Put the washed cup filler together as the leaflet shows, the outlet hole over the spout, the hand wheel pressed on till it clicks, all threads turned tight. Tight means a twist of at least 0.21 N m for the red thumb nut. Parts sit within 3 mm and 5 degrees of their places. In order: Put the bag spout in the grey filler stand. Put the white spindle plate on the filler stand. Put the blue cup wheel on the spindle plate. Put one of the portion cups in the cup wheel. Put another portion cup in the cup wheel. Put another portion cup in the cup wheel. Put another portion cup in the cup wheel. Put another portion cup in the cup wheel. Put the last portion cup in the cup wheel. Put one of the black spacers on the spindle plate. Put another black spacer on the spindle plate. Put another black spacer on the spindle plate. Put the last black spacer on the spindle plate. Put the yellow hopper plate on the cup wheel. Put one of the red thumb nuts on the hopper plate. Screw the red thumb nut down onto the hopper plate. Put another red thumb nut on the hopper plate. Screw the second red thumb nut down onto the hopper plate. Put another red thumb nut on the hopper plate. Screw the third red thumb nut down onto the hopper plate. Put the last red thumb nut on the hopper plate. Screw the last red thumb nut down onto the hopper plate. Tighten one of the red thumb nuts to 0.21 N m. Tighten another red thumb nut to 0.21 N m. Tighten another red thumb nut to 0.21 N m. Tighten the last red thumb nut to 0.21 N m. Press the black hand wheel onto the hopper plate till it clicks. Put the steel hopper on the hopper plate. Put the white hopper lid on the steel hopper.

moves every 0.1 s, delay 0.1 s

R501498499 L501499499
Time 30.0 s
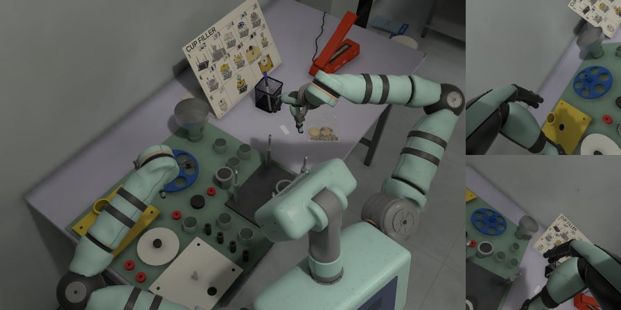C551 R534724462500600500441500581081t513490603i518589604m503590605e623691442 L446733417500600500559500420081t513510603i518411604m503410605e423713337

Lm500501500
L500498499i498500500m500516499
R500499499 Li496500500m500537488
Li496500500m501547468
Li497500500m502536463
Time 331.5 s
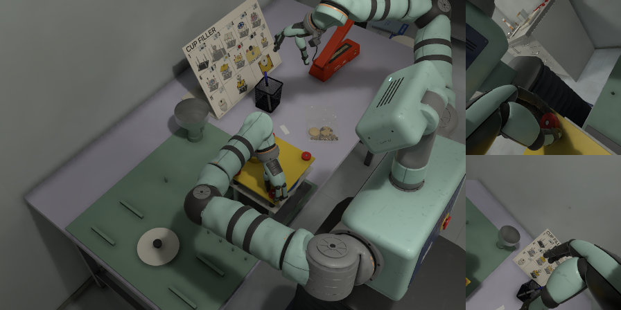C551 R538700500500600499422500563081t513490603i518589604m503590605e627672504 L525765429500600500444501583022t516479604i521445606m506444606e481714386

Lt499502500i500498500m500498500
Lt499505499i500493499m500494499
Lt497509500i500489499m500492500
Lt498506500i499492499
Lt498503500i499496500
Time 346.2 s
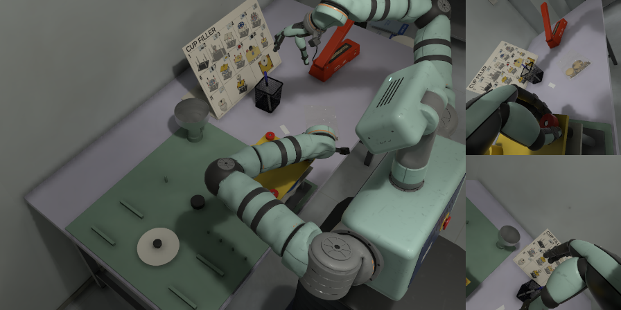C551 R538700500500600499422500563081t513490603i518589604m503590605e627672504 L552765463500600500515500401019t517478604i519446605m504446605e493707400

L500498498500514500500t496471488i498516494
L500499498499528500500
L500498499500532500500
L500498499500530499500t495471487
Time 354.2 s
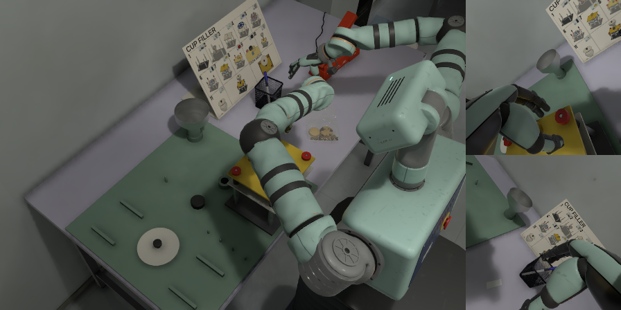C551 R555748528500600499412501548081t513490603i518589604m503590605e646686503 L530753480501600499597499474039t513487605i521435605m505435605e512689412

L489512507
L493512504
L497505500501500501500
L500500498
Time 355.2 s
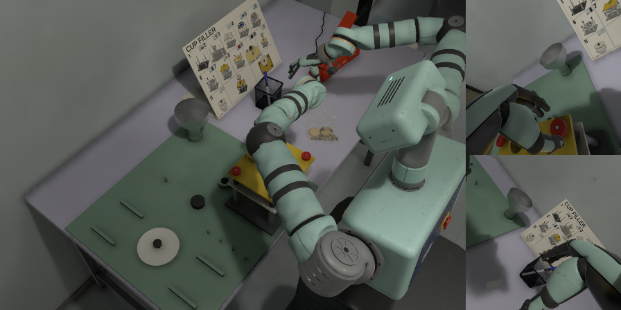C551 R555748528500600499412501548081t513490603i518589604m503590605e646686503 L526758483501600500599499484039t513487605i521435606m505435605e516694414

hold
hold
hold
L500502498500499500500
L500505498
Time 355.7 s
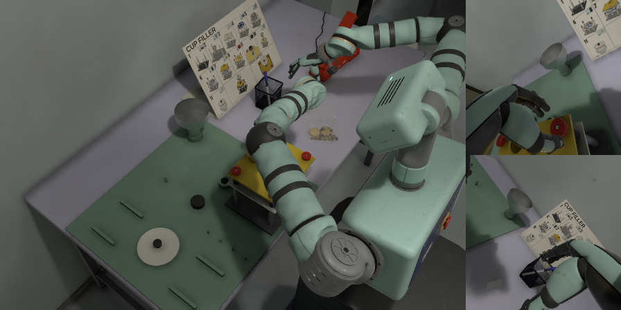C551 R555748528500600499412501548081t513490603i518589604m503590605e646686503 L526758483501600500599499484039t513487605i521435606m505435605e516694414

L501508498500499501500
L501510498
L500509498
L500506498
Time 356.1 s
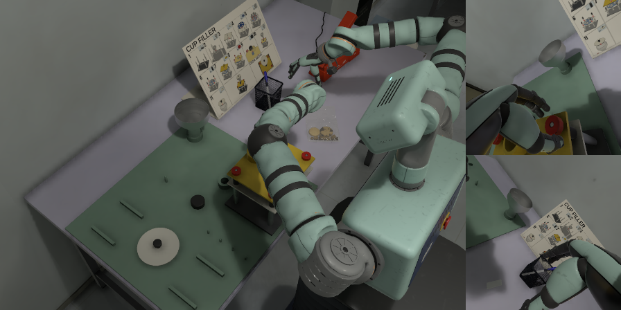C551 R555748528500600499412501548081t513490603i518589604m503590605e646686503 L526762483500600499599500485039t513487605i521435606m505435605e517696415

L500503498
hold
hold
hold
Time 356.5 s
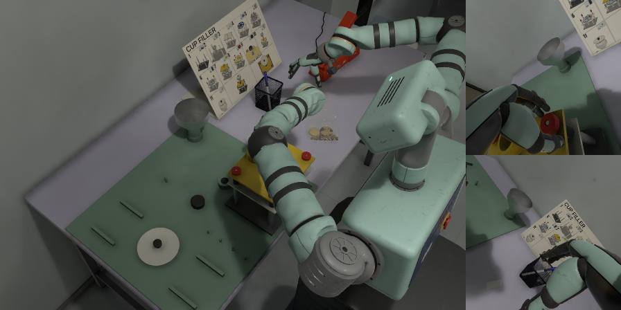C551 R555748528500600499412501548081t513490603i518589604m503590605e646686503 L526764483500600499599500485039t513487605i521435605m505435605e517698415

L500499499501500499500t500495500i499506500m500505500
L500500499
Lt500495500i500506500m500505500
Lt500495500i500506500m500505500
Lt500495500i500506500m500505500
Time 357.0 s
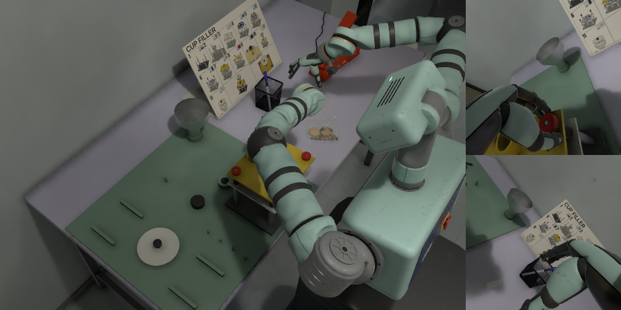C551 R555748528500600499412501548081t513490603i518589604m503590605e646686503 L526765483501600500599499485030t513482605i520441606m505439605e516698415

Lt499495500i500506500m500505500
Lt499495500i500500499m500499500
Lt500493498i499505498m500503499
Lt502481494i498511497m499509497
L501498498500502501500t503472488i498517495m499515494
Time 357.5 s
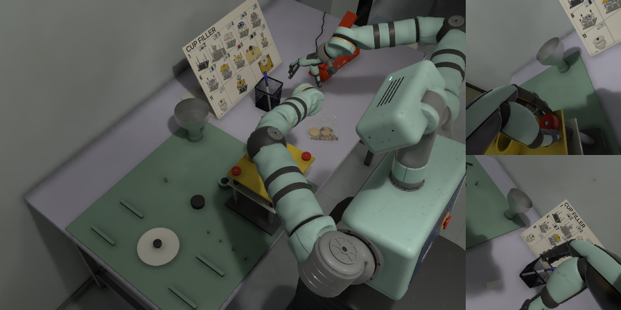C551 R555748528500600499412501548081t513490603i518589604m503590605e646686503 L526764483501600500599499485023t513478605i520443605m506442605e516698415

L501498498500514500500t503470487i498518494m499516493
L500498498500526500500t503470487i497518494m500517493
L500498498500531500500m500517493
L500498498500532499500
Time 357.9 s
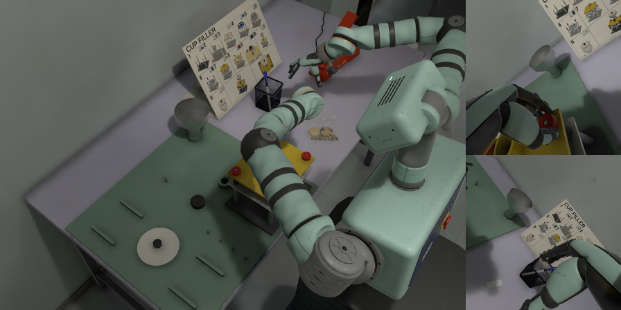C551 R555748528500600499412501548081t513490603i518589604m503590605e646686503 L526765483500600500594500465019t514476604i521446605m505443605e511698413

L500498498500533499500m499516493
L500498498501530500500
L500498498501519500500
hold
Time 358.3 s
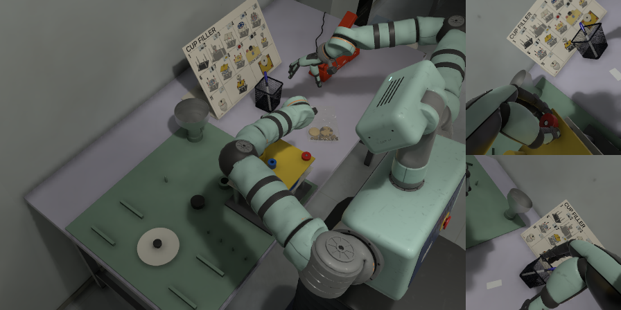C551 R555748528500600499412501548081t513490603i518589604m503590605e646686503 L526765483500600500567500426019t516476605i520446606m505445605e499700406

hold
Lt499470486i498518493m500514494
L501498499500502500500
L501498499500514500500
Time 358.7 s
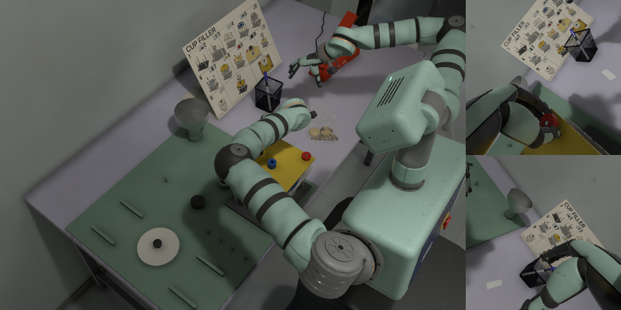C551 R555748528500600499412501548081t513490603i518589604m503590605e646686503 L526765483500600500563500422018t516476604i520446606m505445605e498701405

L501498499500526500500
L500498499500531500500t499470487i496516494
L500498499500530499500
L500498499501519499500
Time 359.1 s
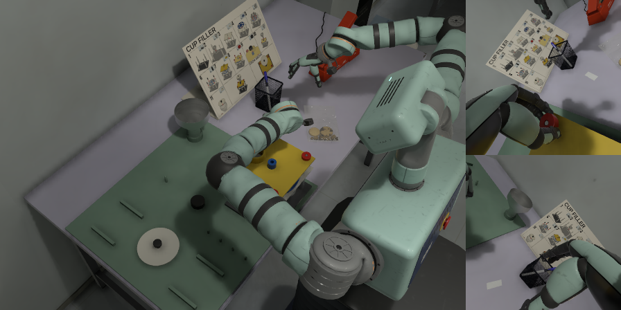C551 R555748528500600499412501548081t513490603i518589604m503590605e646686503 L526765483500600499535500406018t516477604i521447605m506445605e493704401

hold
Lt497469486
hold
L501498499500502500500
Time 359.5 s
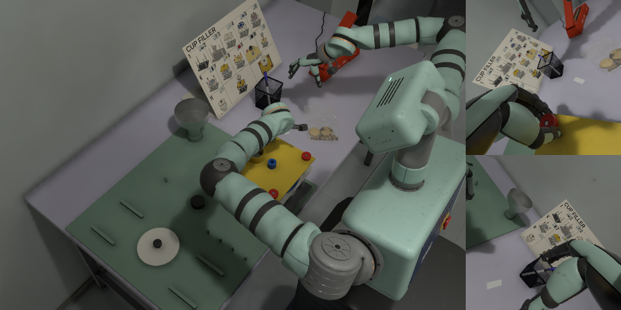C551 R555748528500600499412501548081t513490603i518589604m503590605e647686503 L526765483501600500519500402018t517477604i520446606m505446605e490706398

L501498499500514500500
L501498499500526500500t496469486
L501498498500531500500
L501498499501530500500
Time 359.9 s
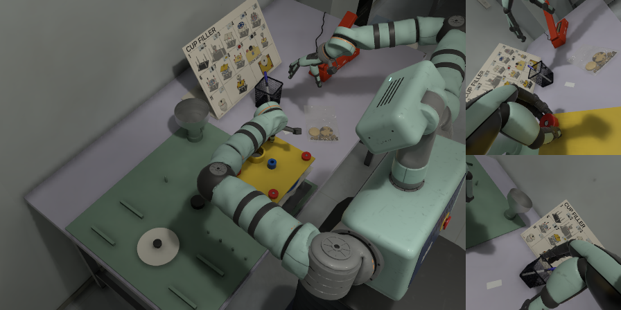C551 R555748528500600499412501548081t513490603i518589604m503590605e646686503 L526765483500600500493500400018t517477604i520446606m505446605e488707396

L501498499501519500500t494469486
hold
L501498499500502500500
hold
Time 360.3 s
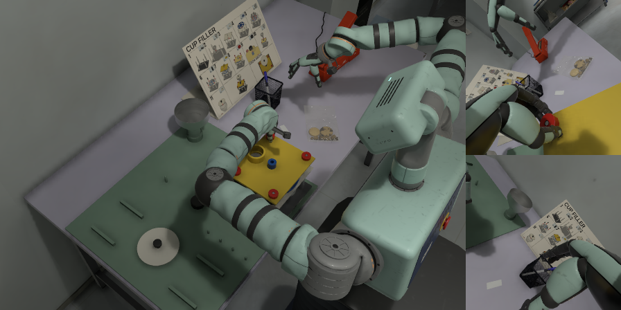C551 R555748528500600499412501548081t513490603i518589604m503590605e647686503 L526765483501600500472500404018t518477604i519446606m505447605e487710395

Lt491469486m500511495
L501498498500503500500
L501498498500515500500
L501498499500527500500
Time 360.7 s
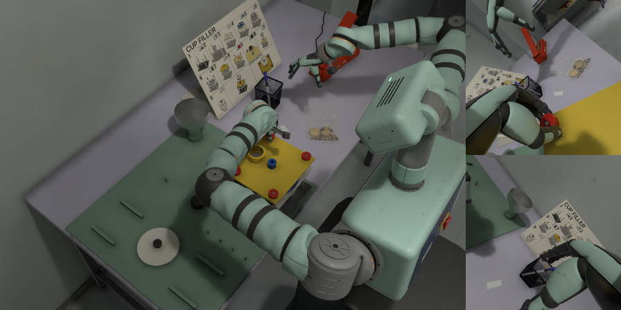C551 R555748528500600499412501548081t513490603i518589604m503590605e646686503 L526765483501600500467500405018t518477604i519446606m505446605e487710395

L501498499500532500500
L500498498501531500500t489469486
L501498498501520500500
hold
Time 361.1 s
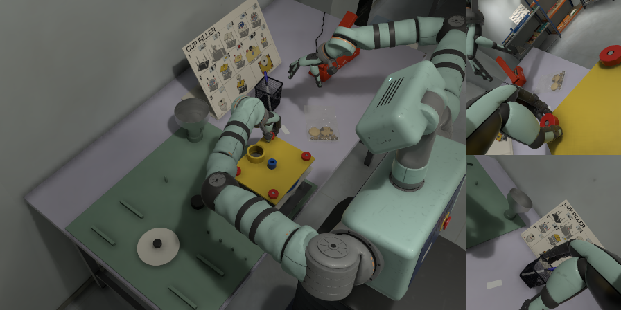C551 R555748528500600499412501548081t513490603i518589604m503590605e646686503 L526765483501600500430501428018t519477604i519446606m505447605e490717397

hold
Lt486469485i499516494
hold
hold
L500498499500521501500
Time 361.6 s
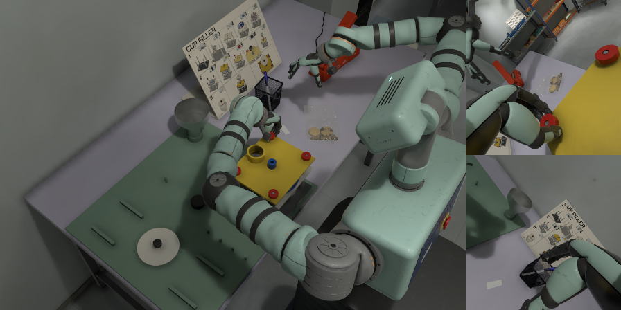C551 R555748528500600499412501548081t513490603i518589604m503590605e646686503 L526765483501600500430501428018t519477604i520446606m505447605e491717397

L500498499500537501500
L501498499501528499500
R500499499
Lt485469485i497514495
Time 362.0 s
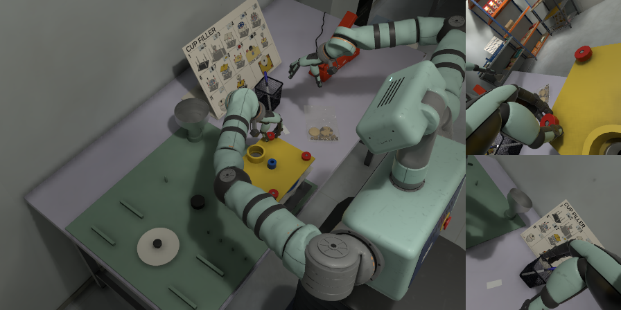C551 R555748528500600499412501548081t513490603i518589604m503590605e646686503 L526765483501600500411501455017t520477604i521447605m505447604e497719402

L500498499
L500499499500500500500
hold
hold
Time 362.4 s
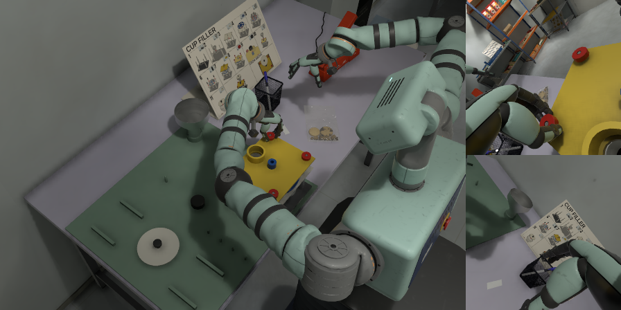C551 R555748527500600499412501548081t513490603i518589604m503590605e646686503 L526765483501600501410501456017t520476604i521447605m505446605e497719402

hold
Lt491473488i498512496m500510495
L500498500500502500500t495489497i499505498m500504498
L500498500500503501500t500501500i500499500m500499500
hold
Lt497502500i500499500m501498500
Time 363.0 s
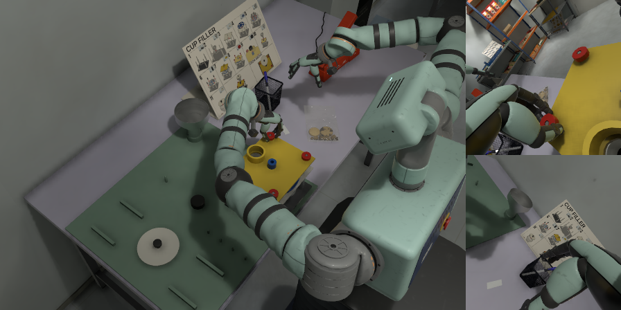C551 R555748528500600499412501548081t513490603i518589604m503590605e646686503 L526765483501600501410501457018t522476604i521445605m504446604e498719403

Lt497502500i500498500m500497500
Lt496504500i500495500m500495500
Lt493509500i499490500m500489501
Lt491510500i499492500m501492501
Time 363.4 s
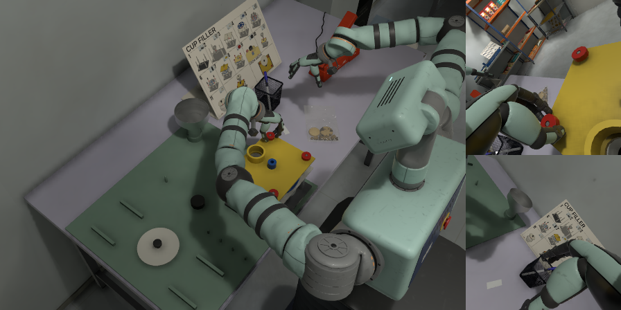C551 R555748528500600499412501548081t513490603i518589604m503590605e646686503 L526764483500600501409501458024t522480604i521443606m504443605e498719403

Lt492507500
Lt496501500
hold
L500498498
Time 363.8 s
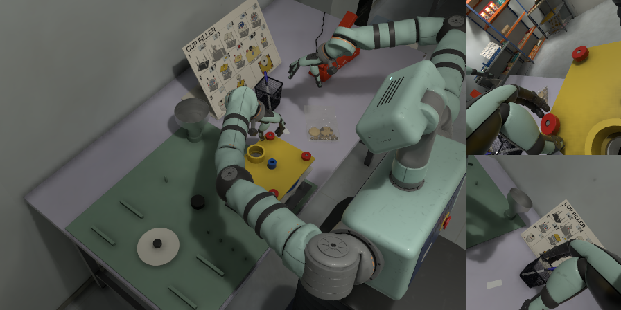C551 R555748528500600499412501548081t513490603i518589604m503590605e646686503 L526764483500600501409500458040t513488604i520435606m505435605e498719403

hold
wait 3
L500495498
L500491498
L500490498
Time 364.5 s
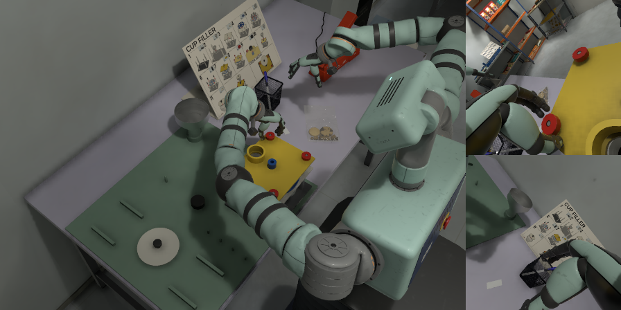C551 R555748528500600499412501548081t513490603i518589604m503590605e646686503 L526763483500600500409501458039t513487604i520435606m505435605e498718403

L500490498500499500500
L500492498500486500500
L501496498499469500500
L500498498499460500500
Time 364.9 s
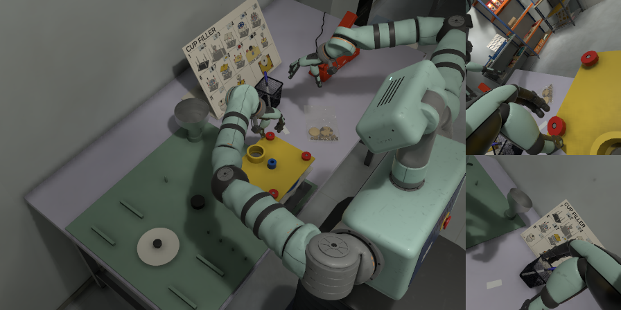C551 R555748528500600499412501548081t513490603i518589604m503590605e646686503 L526761483500600500417500444039t513487604i520435606m505435605e495716401

L500498498500459499500
L501498498501459499500
L501498498500459499500
L501498499500459499500
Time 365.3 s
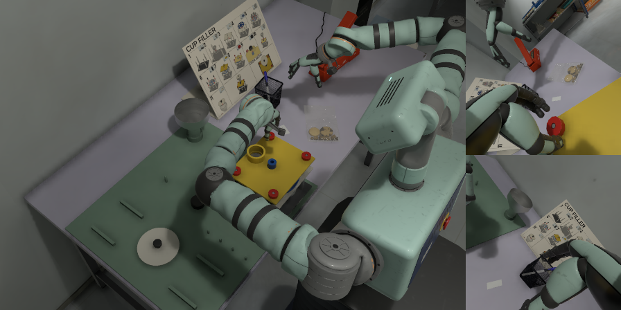C551 R555748528500600499412501548081t513490603i518589604m503590605e646686503 L526760483500600499465500406039t513487604i520435606m505435605e487709395

L501499499500458500500
L500498499500458500500
L500497498500460500500
L497492495500472500500e512484510
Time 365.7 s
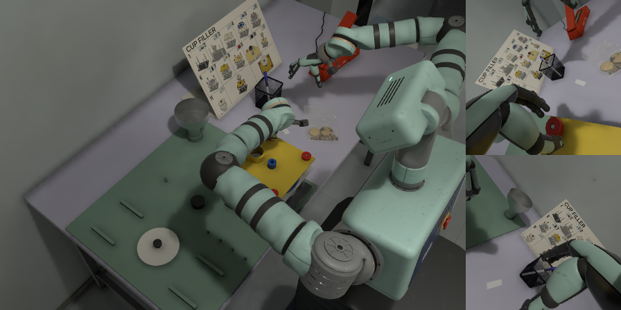C551 R555748528500600499412501548081t513490603i518589604m503590605e646686503 L526760483502600500527499404039t513487604i520435606m505435605e490700398

L494485491500488500500
L490483485499493500500
L486484480499489501500
L484488479500484501500
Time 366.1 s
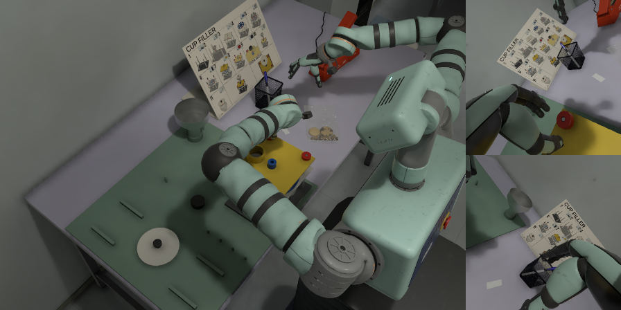C551 R555748528500600499412501548081t513490603i518589604m503590605e646686503 L522755479502600500548499412039t513487604i520435606m505435605e491693399

L485491480500482500500
L486493480499481500500
L486495480498481500500
L486496480499481500500
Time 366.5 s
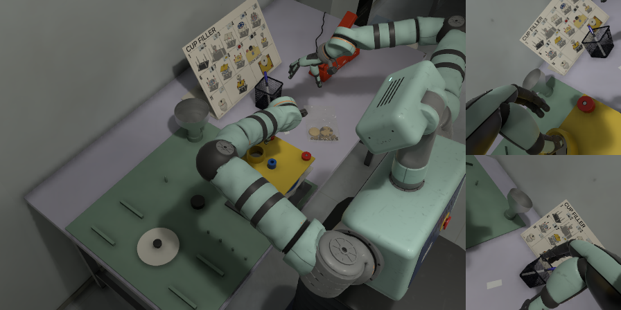C551 R555748528500600499412501548081t513490603i518589604m503590605e646686503 L515752469502600500572499431039t513487604i520435606m505435605e489684394

L486497480499481501500
L485498480499481501500
L485498480499481500500
L486499480499481500500
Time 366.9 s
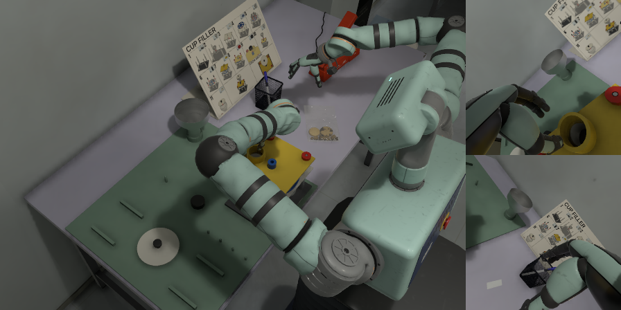C551 R555748528500600499412501548081t513490603i518589604m503590605e646686503 L509751462501600501587500451039t513487604i520435606m505435605e490680393

L486501480499481500500
L485504479499482500500
L484506478499484500500
L487510482499489500500
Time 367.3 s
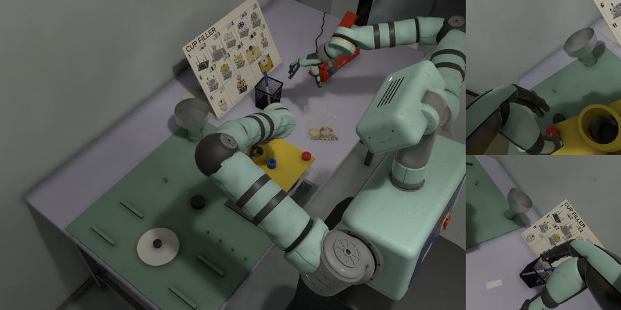C551 R555748528500600499412501548081t513490603i518589604m503590605e646686503 L502753454501600500597499477039t513487604i520435606m505435605e490676391

L492513487
L496509493
L499502497500500501500
hold
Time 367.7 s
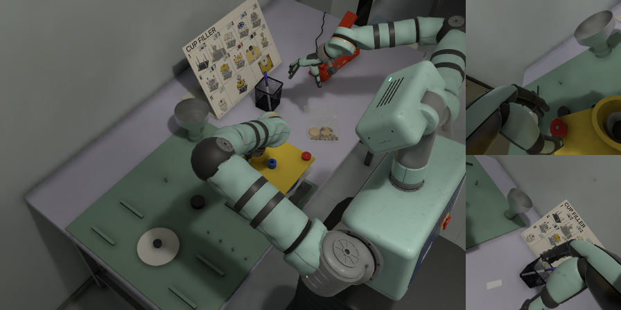C551 R555748528500600499412501548081t513490603i518589604m503590605e646686503 L499758450501600500599499483039t513487604i520435606m505435605e488677389

hold
L500502498500499500500
L500506497500498500500
L500508498
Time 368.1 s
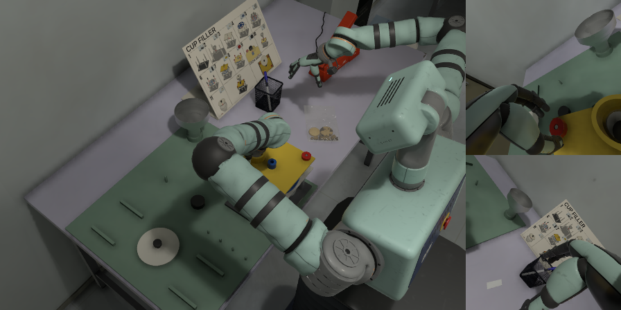C551 R555748528500600499412501548081t513490603i518589604m503590605e646686503 L499759449501600500599499484039t513487604i520435606m505435605e488677390

L501510499
L501509498
L500507498
hold
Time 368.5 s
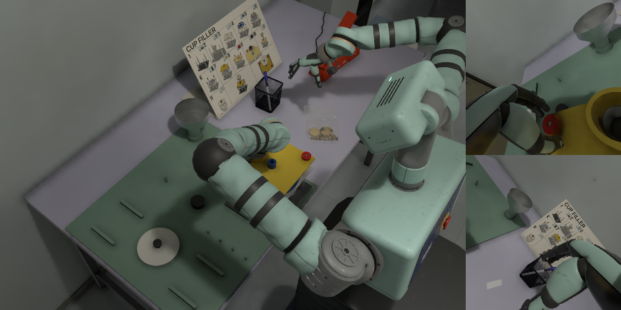C551 R555748528500600499412501548081t513490603i518589604m503590605e646686503 L499763449501600500599499485039t513487604i520435606m505435605e488680391

hold
L501499498
hold
L500499499t500497500i500503500m500503500
L500500499500500501500t500495500i500506500m500505500
L501502499m500505500
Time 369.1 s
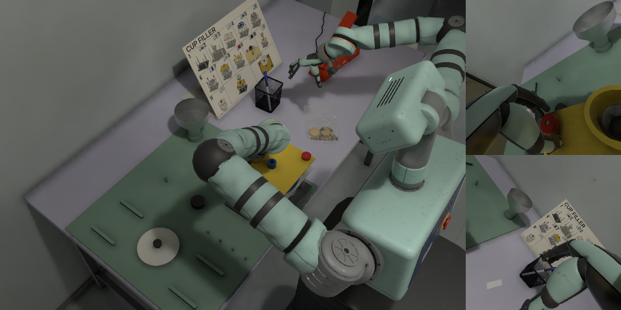C551 R555748528500600499412501548081t513490603i518589604m503590605e646686503 L499764449500600500599500485037t513486604i520436606m505436605e488681392

Lt500496500i500506500m500505500
Lt500496500i500506500m500506500
Li500506500m500506500
Lt500496500i500501499m500501499
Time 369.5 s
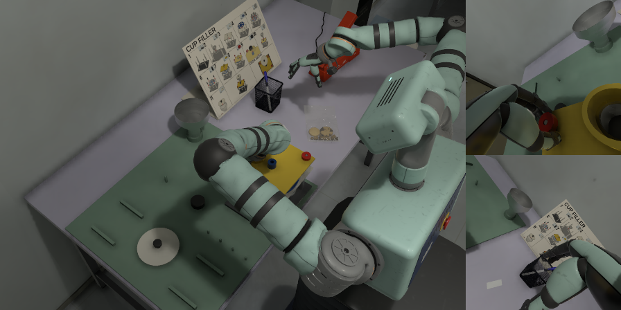C551 R555748528500600499412501548081t513490603i518589604m503590605e646686503 L499765449500600500599500485025t513481604i520443606m505442606e489681392

Lt500496500i500500499m500500499
Lt500494499i499506499m500505499
Lt501483495i498512497m499511496
L500498498501503500500t503473489i497518494m499517493
L500499498501517500500t503471488i497518493m499517492
L500498498500532500500t502471488i498518494m500517493
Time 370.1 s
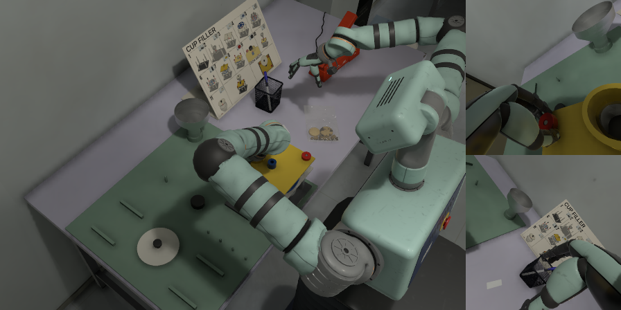C551 R555748528500600499412501548081t513490603i518589604m503590605e646686503 L499765449500600500599500483020t514477604i520445605m505444605e488681392

L500498498500540500500i498518494
L500498498500541500500
L501498498500541500500
L501499498501542499500
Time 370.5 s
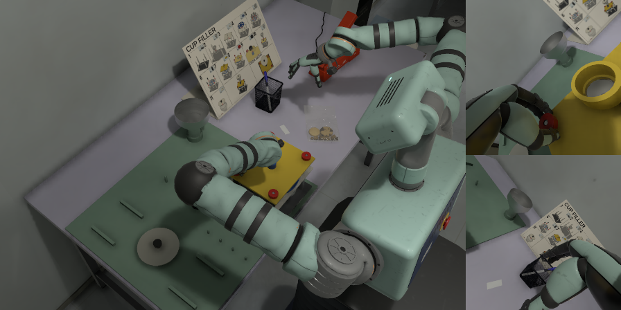C551 R555748528500600499412501548081t513490603i518589604m503590605e647686503 L499765449500600500576500435019t513477604i521446605m507445605e478687380

L500499498501542499500e487508470
L500498498501538500500
L500498498501524500500
hold
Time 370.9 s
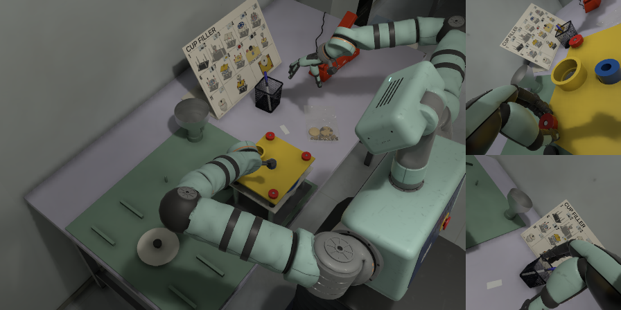C551 R555748528500600499412501548081t513490603i518589604m503590605e647686503 L499765449500600500525500403019t513477604i521447605m507445605e472690367

Lt503473489i497514495m498515493
L500498499t503479492i498511496m498512495
L500498499500503500500
L500499498500514500500
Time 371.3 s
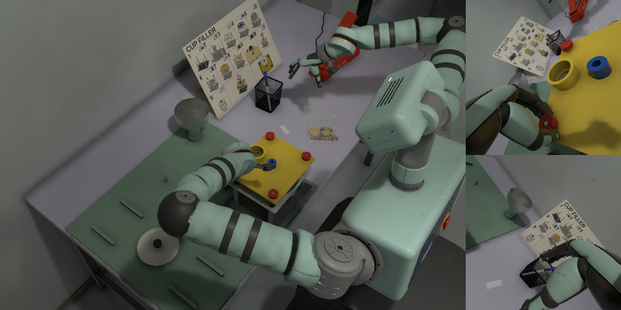C551 R555748528500600499412501548081t513490603i518589604m503590605e647686503 L499765449500600501518500402020t513478604i521447605m506445605e472690366

L500499498499526500500
L500499498499531500500t502477492i497512496m499513495
L500499498501530500500t502474490i497514495m499514494
L500498499501518500500t502472488i497516494m499515493
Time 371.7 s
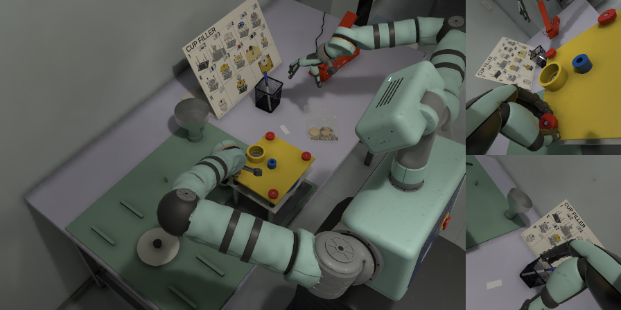C551 R555748528500600499412501548081t513490603i518589604m503590605e647686503 L499765449500600499485499401020t514478604i521446605m506445605e472687365

L500498499500506500500t502470487m499516493
L500498499500501500500m499515493
hold
L500498499500502500500
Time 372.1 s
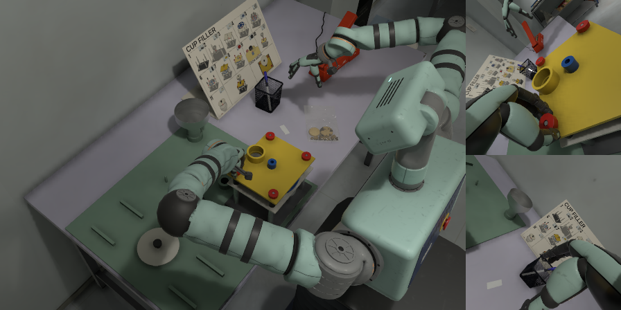C551 R555748528500600499412501548081t513490603i518589604m503590605e647686503 L499765449500600500469500405019t514478604i521447605m505446605e472687365

L500499499500513500500
L500499499500525500500
L500498499500531500500
L500498499500531500500
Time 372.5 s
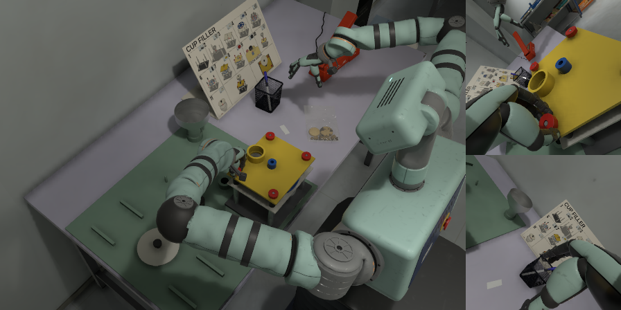C551 R555748528500600499412500548081t513490603i518589604m503590605e646686503 L499765449500600500451500413019t515478604i521447605m504446605e471694364

L500498499500520499500
hold
hold
Lt500470487
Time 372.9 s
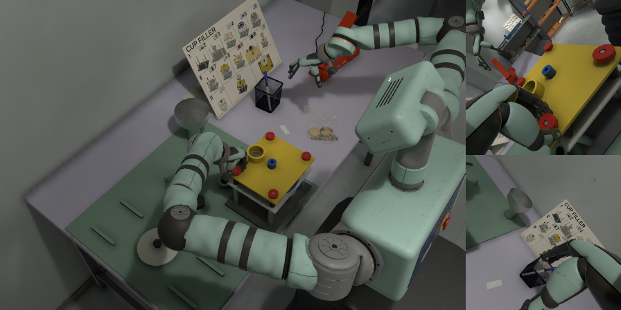C551 R555748528500600499412501548081t513490603i518589604m503590605e647686503 L499765449501600500428500431019t515478604i521447605m504446605e470702365

L500498499500502500500
L500498499500513501500
L500498499501525501500
L500498499501531500500e507512520
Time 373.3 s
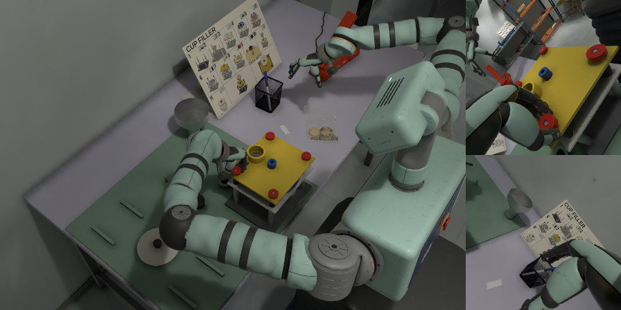C551 R555748528500600499412501548081t513490603i518589604m503590605e647686503 L499765449500600500419500441019t515478604i521447605m504446605e471703366

L500498500500531500500
L500498500500520500500t499470487
hold
hold
